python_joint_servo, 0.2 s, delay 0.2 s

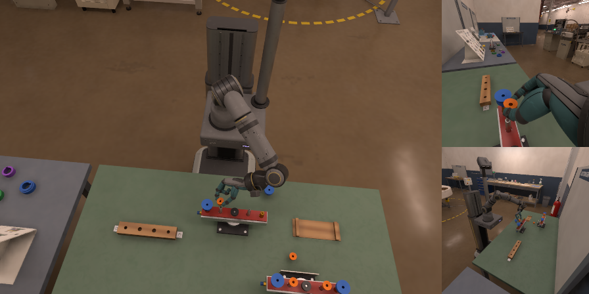R joints 1 35 37 89 113 -99 10, 514 29 178, 57 -41 -71, -59 -81 0, 8, tips 13 25 104, 13 53 105, 5 37 53. Torso joints 536. Base. Camera 900 58 1109, -54 -5 -84, -11 99 1
arm.servo_j([0.025, 0.615, 0.645, 1.557, 1.977, -1.726, 0.174])
arm.gripper.move(0.008)
arm.move_thumb(0.013, 0.025, 0.104)
arm.move_index(0.013, 0.053, 0.105)
arm.move_middle(0.005, 0.037, 0.053)
torso.move(0.536)
base.move(0.000, 0.000, 0.000)

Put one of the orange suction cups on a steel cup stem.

arm.servo_j([0.005, 0.662, 0.632, 1.502, 1.962, -1.737, 0.171])
arm.gripper.move(0.000)
arm.move_thumb(0.013, 0.034, 0.102)
arm.move_index(0.014, 0.043, 0.102)
arm.move_middle(0.005, 0.038, 0.053)
